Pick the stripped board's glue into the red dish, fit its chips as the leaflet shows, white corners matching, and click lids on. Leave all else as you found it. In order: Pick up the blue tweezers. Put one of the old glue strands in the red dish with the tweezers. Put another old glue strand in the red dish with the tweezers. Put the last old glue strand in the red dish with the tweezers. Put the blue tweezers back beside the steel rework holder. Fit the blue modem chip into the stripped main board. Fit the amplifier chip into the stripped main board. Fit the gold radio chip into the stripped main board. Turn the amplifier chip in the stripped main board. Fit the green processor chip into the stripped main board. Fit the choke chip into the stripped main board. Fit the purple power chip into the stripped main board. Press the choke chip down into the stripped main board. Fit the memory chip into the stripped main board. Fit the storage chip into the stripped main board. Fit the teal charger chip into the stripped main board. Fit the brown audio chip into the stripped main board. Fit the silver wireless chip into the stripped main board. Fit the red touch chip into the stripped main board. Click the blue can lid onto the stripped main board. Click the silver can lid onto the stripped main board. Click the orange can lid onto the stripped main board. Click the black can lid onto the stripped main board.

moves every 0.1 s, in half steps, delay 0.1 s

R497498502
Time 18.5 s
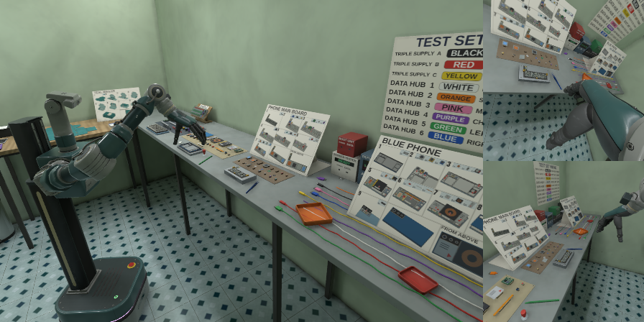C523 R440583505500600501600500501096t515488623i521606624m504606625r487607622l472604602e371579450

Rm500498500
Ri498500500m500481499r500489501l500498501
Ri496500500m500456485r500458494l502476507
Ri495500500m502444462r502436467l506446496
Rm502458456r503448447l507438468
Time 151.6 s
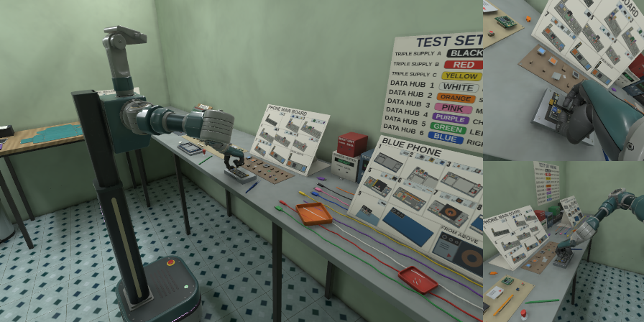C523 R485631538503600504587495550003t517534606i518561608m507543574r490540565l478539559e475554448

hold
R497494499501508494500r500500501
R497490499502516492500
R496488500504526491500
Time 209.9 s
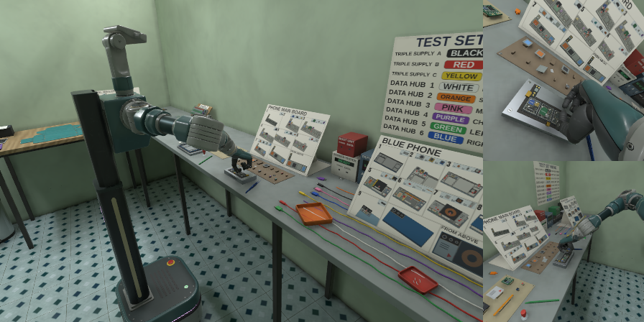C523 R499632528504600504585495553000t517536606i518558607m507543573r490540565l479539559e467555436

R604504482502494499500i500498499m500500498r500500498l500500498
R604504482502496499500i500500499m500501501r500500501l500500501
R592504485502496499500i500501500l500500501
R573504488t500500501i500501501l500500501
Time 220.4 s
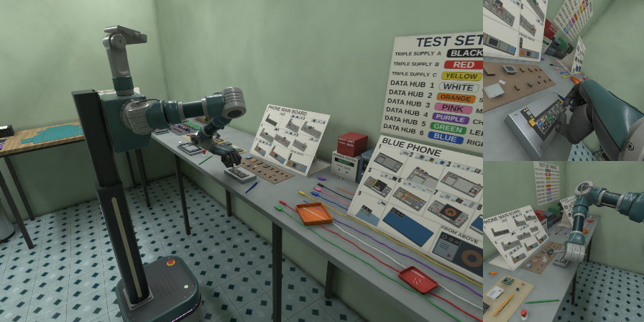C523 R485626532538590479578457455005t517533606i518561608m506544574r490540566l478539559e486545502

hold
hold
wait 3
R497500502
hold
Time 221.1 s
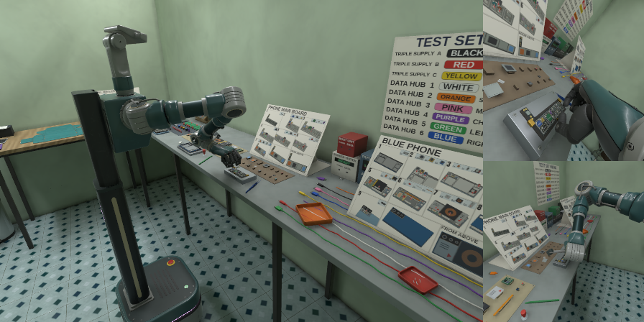C523 R485626531537590479578457455005t517533606i518561608m506544574r490540566l478539559e486545502

hold
hold
hold
Rt512506502i499509506m500499504r500500501
Rt534521500i497531511m499509530r500500517l501499504
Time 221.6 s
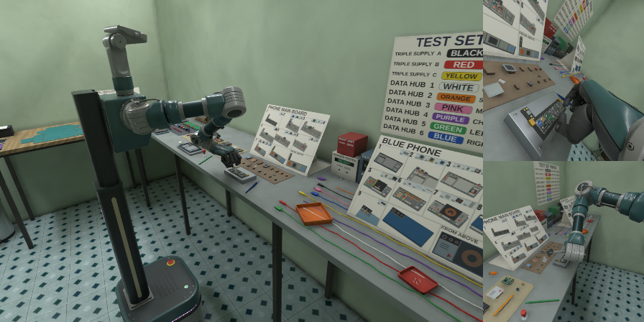C523 R485626532537590479578457455005t520533607i518563609m506543575r490540566l478539559e486545502

Rt545538489i504565501m497551551r496527548l497508529
Rt536551475i508569485m497596533r493579546l488543544
Rt509552467i510548479m499595502r493598517l477576526
Rt493537475i507520485m501558481r496576488l483572500
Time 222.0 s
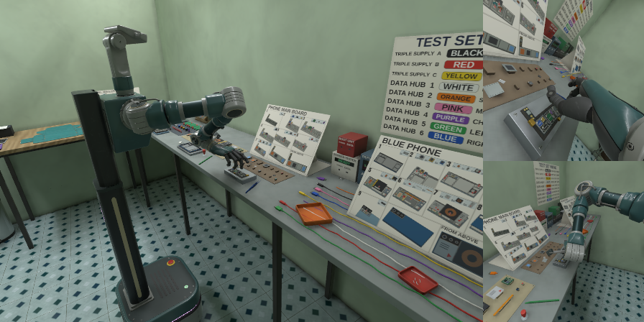C523 R485626532537590479578457455034t569584587i523637604m503629621r483608620l465576605e486545502

Rt486521485i503503497m501518487l494540487
Rt493505497i498489510m500501499r500510491l500514489
Rt497486508i491460526m499463517r501480512l501498501
Rt492470514i490428527m500415504r504430514l506462513
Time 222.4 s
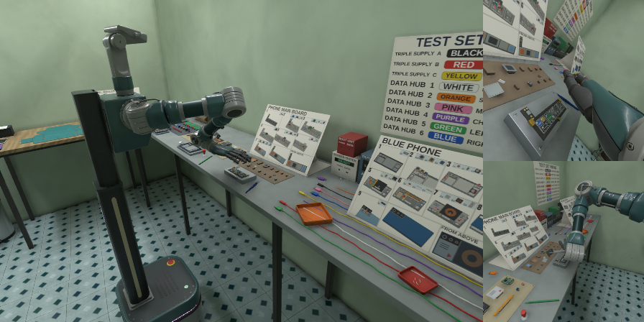C523 R485626532537590479578457455018t555601577i523628611m504639615r483637605l460618590e486545502

Rt480457510i495421514m502406469r507404481l515427496
Rt470455498i500443501m503437450r506425453l516430468
Rt477469495r504468452l506459460
Rt486482496i500493498l504490472
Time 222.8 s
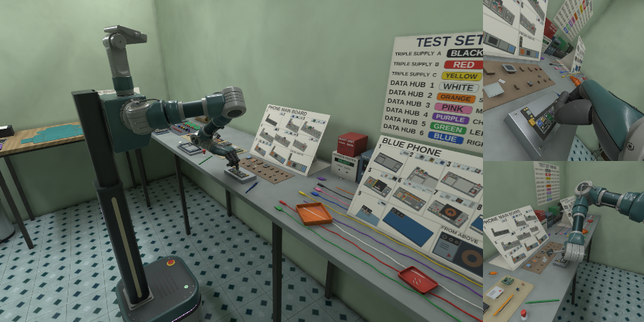C523 R485626532537590479578457455000t529551584i517550625m506544578r490540574l474539570e486545502

Rt493496497m500499496r500500492l504500490
Rt497498498i500498500r500500497l502500496
R495504503502498499500t497498498
R493510504
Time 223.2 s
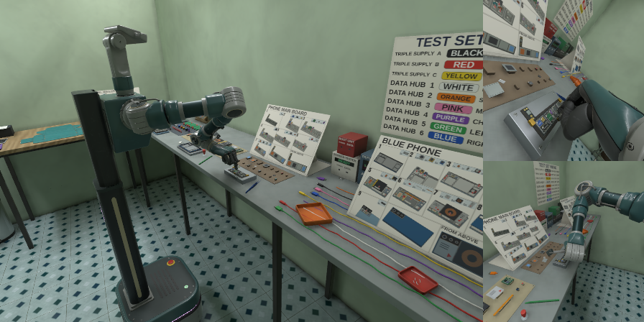C523 R485627532538590479578457455000t522545581i517549625m506543575r490540566l478538560e486546503

R493512504
R496510505500498500500
R497508502
R497508502
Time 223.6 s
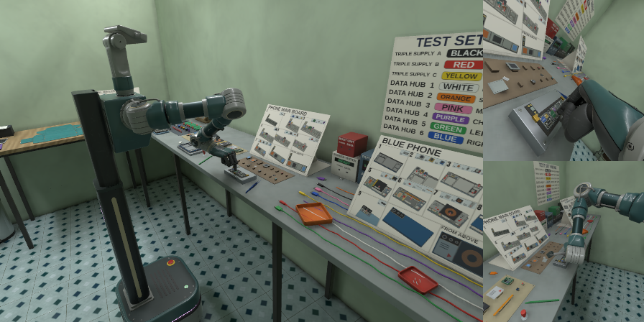C523 R484629533538590480579457456000t521544580i517547624m506543575r490540566l478538560e486547504

R496506500
hold
R499500498
R499500498500502500500
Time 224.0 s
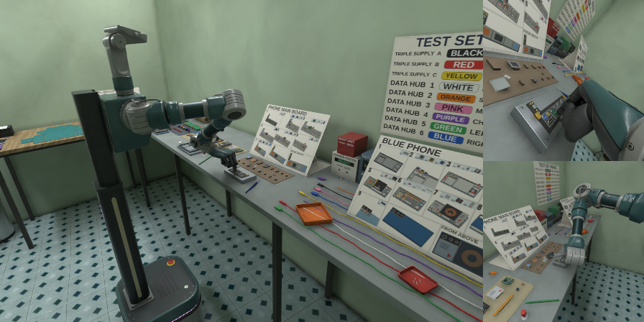C523 R484630533538590480579457456000t521544580i517547624m506543575r490540566l478538560e486548504

R501500497
R499500498500502500500
R499500498500502500500i500502501
R499500498
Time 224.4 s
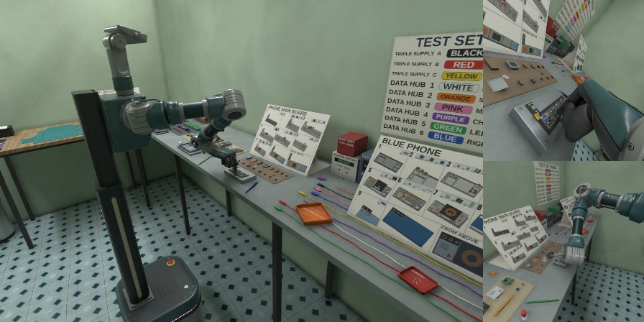C523 R484630532538590480578457455000t521544580i517547624m506543575r490540566l478538560e486548504

R501500497500502500500
hold
R499498498i499501500
hold
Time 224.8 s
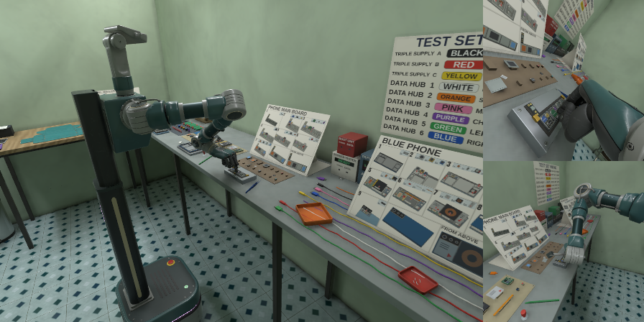C523 R485630532537591480578458454000t521544580i517548625m506543575r490540566l478538560e486548503

R497496499i499500500
R496492500i500499500
R498486504
R499484506500498500500
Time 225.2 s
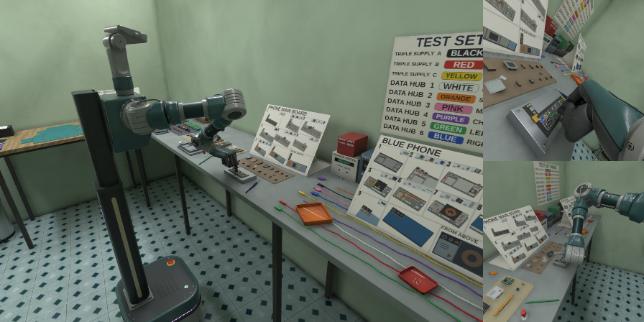C523 R485629532537591480578458454000t521544580i517548625m506543575r490540566l478538560e486547503

R499488506
hold
hold
hold
R494502509
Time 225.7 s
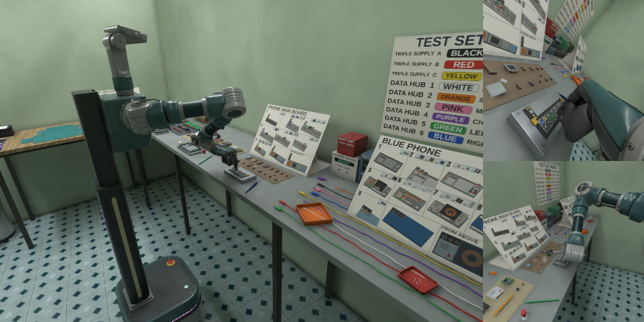C523 R485627532537591480578458455000t521544580i517548625m506543575r490540566l478538560e486546503

R491506515
R489508516
R491508513e494498525
R494508506e495490522
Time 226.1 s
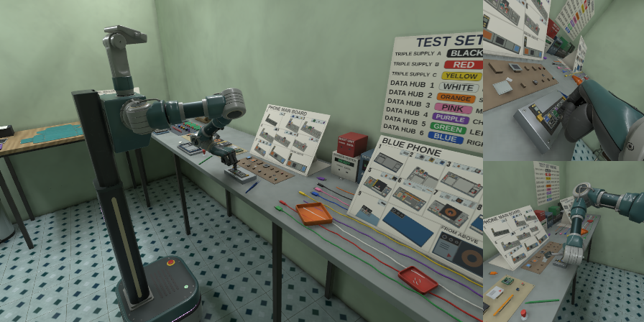C523 R483629535537591480578458455000t521544580i517548625m506543575r490540566l478538560e485547507

R497506502e494490518
R497504499e496494509
hold
R500500500
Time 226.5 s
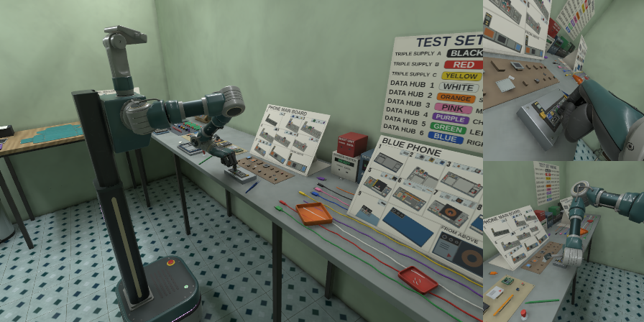C523 R483630535537591480578458455000t521544580i517548625m506543575r490540566l478538560e485545509

hold
R500500500
R500498500
R502498499
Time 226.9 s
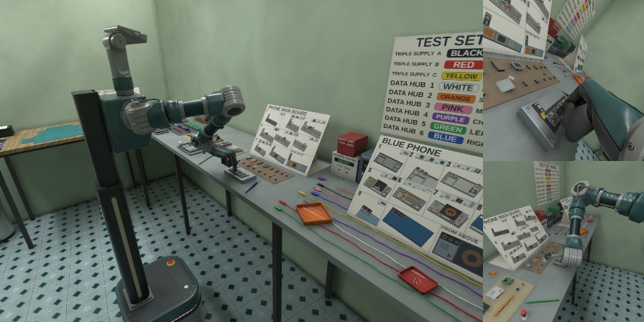C523 R484630535537591480578458455000t521544580i517548625m506543575r490540566l478538560e485545509

hold
R499500498
R499500498
hold
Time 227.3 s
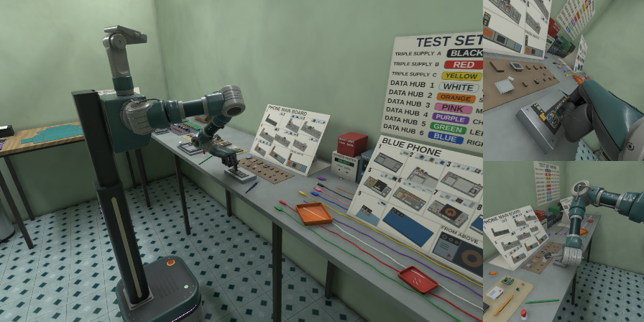C523 R484630535537591480578458455000t521544580i517548625m506543575r490540566l478538560e485545508

hold
R497498502
R495496503
hold
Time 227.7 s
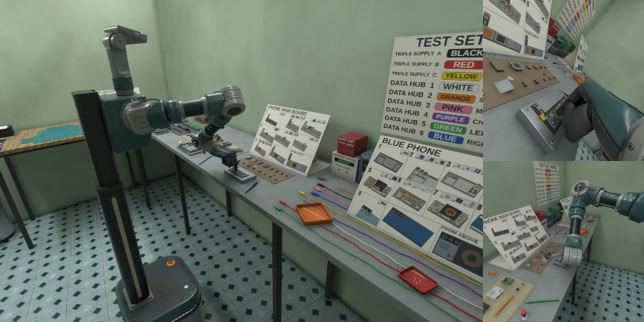C523 R484630535537591480578458455000t521544580i517548625m506543575r490540566l478538560e485545508

R496492500
R496488500
R497486502
hold
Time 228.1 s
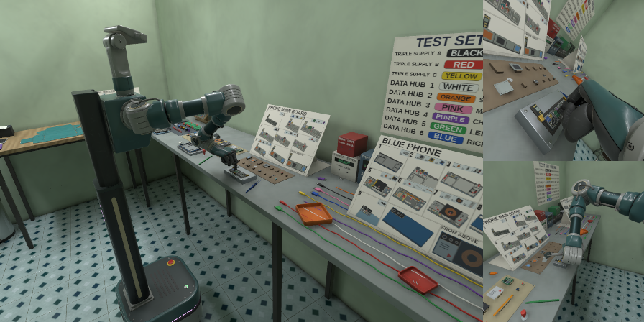C523 R484628535537591480578458455000t521544580i517548625m506543575r490540566l478538560e485544508

R498496501
hold
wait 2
R500492500503500505500
R503486501507502512500
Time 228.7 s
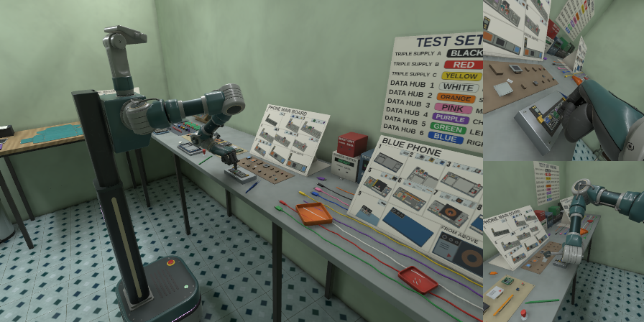C523 R484627535536591480579459455000t521544580i517548625m506543575r490540566l478538560e485543507

R509486499514504519500
R513492501518504524500
R518496503520502528500
R519496504520502528500
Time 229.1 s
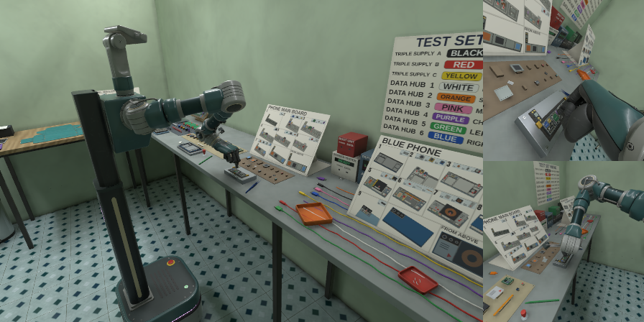C523 R487626536521597490583477449000t521544580i517548625m506543575r490540566l478538560e486538494

R519496504518502524500
R519496504514502519500
R511498503509502511500
hold
